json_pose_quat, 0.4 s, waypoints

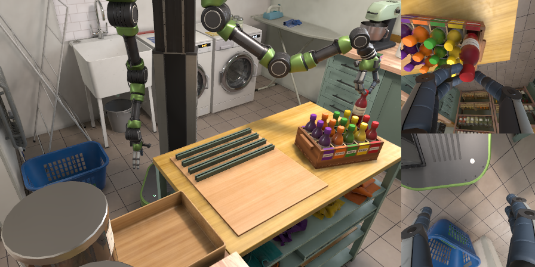R 99 -223 513, 9 -1 -100, 100 -1 9, 126, tips 0 -75 146, 12 74 147, -12 74 147. L 297 907 1139, 31 3 -95, -28 96 -5, 17, tips 0 17 145, 12 -18 147, -12 -16 147. Base. Camera 1575 235 1731, -83 -4 -56, -6 100 1
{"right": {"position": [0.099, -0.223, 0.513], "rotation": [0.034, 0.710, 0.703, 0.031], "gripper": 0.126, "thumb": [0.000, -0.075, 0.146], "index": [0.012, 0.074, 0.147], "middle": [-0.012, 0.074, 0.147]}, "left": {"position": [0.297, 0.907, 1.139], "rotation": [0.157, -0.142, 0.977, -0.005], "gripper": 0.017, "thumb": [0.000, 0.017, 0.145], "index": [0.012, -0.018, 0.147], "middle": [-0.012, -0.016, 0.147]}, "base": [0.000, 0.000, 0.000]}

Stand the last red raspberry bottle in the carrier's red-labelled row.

{"right": {"position": [0.098, -0.224, 0.513]}, "left": {"position": [0.298, 0.907, 1.099], "rotation": [0.150, -0.143, 0.978, -0.005], "gripper": 0.002, "thumb": [0.000, -0.004, 0.135], "index": [0.012, 0.003, 0.138], "middle": [-0.012, 0.003, 0.139]}}
